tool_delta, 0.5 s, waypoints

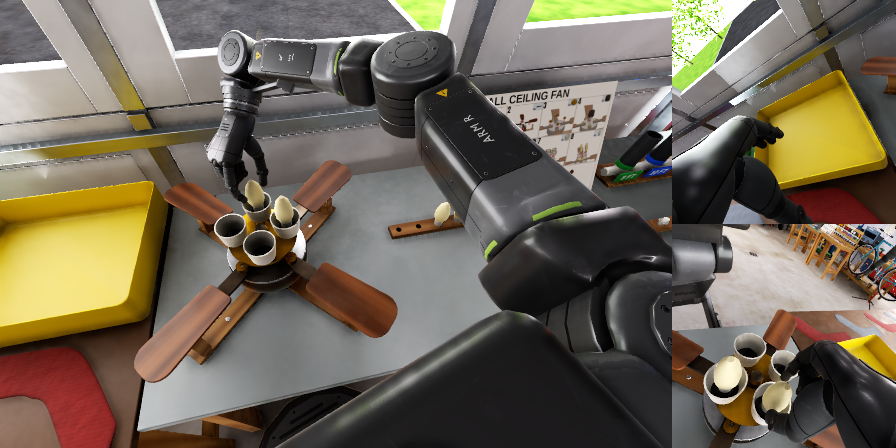R -160 413 403, 19 97 -16, -54 -3 -84, 24, tips 16 20 124, 16 74 125, 6 44 68, -10 42 59, -21 39 54. L -520 316 159, 0 100 0, 47 0 -88, 96, tips 15 12 123, 21 -106 124, 4 -106 125, -13 -107 122, -28 -104 102. Base. Head -28 52. Camera 641, 0 79 61, 100 -1 0

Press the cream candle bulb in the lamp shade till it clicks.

R506499494500500500501t499499500i499500500m500500506r500499506l500500505 L500500500 B500500500 E501500
